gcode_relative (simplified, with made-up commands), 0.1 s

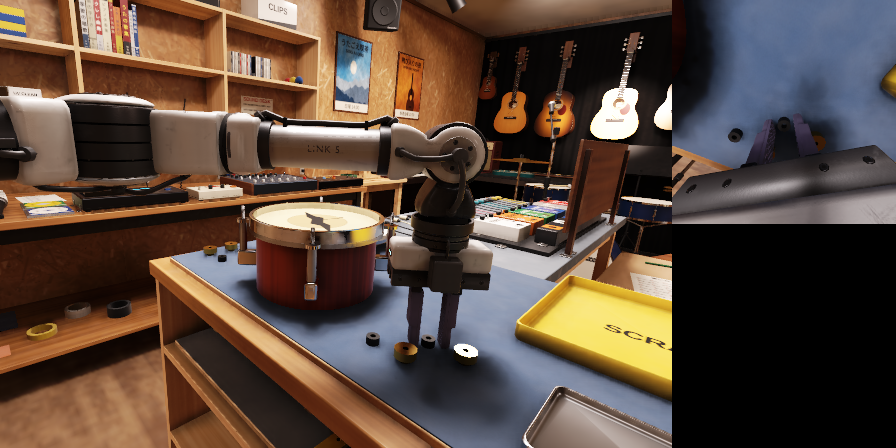R 858 -175 26, 0 0 -100, 68 -73 0, 27. Base. Camera 481 -368 263, 70 67 -24, 70 -71 5

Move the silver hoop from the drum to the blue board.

G91 G1 X-0.5 Y0.6 Z7.7 A0.0 B0.0 C2.0 S26.8
